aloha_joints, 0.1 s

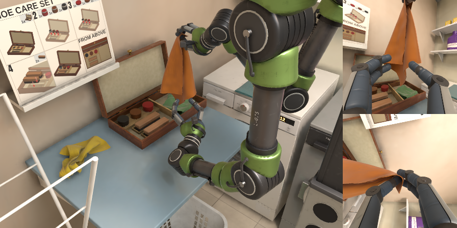R joints -43 7 134 -37 -110 37, 525 -53 1357, 95 -27 -13, 12 -6 99, 0, tips 0 -2 145, 12 3 148, -12 5 146. L joints -11 -12 76 119 -77 -50, 461 4 1122, 76 -49 43, -54 -84 0, 37, tips 0 28 145, 12 -26 147, -12 -26 147. Torso joints 839. Base. Camera -179 808 1815, 53 -61 -59, -75 -66 -1
[-0.192, -0.201, 1.329, 2.074, -1.351, -0.878, 0.29, 0.000, 0.028, 0.145, 0.012, -0.026, 0.147, -0.012, -0.026, 0.147, -0.751, 0.123, 2.343, -0.651, -1.926, 0.639, 0.00, 0.000, -0.002, 0.145, 0.012, 0.003, 0.148, -0.012, 0.005, 0.146, 0.839, 0.000, 0.000, 0.000]

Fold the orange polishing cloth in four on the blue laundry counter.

[-0.232, -0.060, 1.045, 2.191, -1.417, -1.107, 0.29, 0.000, 0.028, 0.145, 0.012, -0.026, 0.147, -0.012, -0.026, 0.147, -0.751, 0.125, 2.343, -0.653, -1.928, 0.638, 0.00, 0.000, 0.026, 0.124, 0.012, -0.024, 0.131, -0.012, -0.018, 0.133, 0.839, 0.000, 0.000, 0.000]
